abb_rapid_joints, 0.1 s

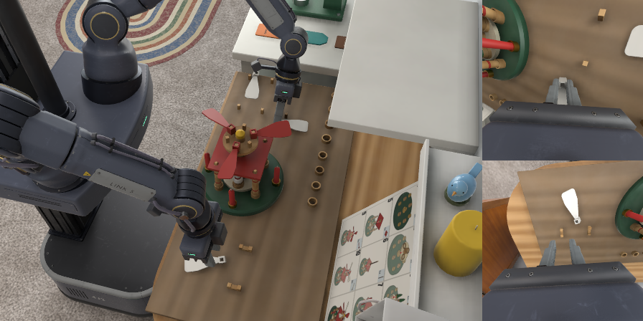R joints 18 27 12 104 -35 44 15, 474 -292 155, 13 0 -99, 0 100 0, 26. L joints 22 54 14 85 -13 48 4, 510 207 32, -8 -38 -92, -13 92 -37, 15. Torso joints 452. Base. Camera 672 -711 1106, -17 56 -81, 97 25 -3
T_ROB_R: MoveAbsJ [17.9,26.6,11.5,104.2,-35.1,44.0,14.8], vmax, fine, tool0;
T_ROB_R: g_MoveTo 26.5;
T_ROB_L: MoveAbsJ [21.8,53.9,13.7,85.1,-13.1,47.7,3.5], vmax, fine, tool0;
T_ROB_L: g_MoveTo 14.6;
Set_torso [452.3];
Set_base [0.0,0.0,0.0];

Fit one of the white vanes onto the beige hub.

T_ROB_L: MoveAbsJ [21.7,53.6,13.7,85.2,-13.1,47.8,3.6], vmax, fine, tool0;
T_ROB_L: g_MoveTo 9.4;
Set_base [-0.1,0.0,0.0];
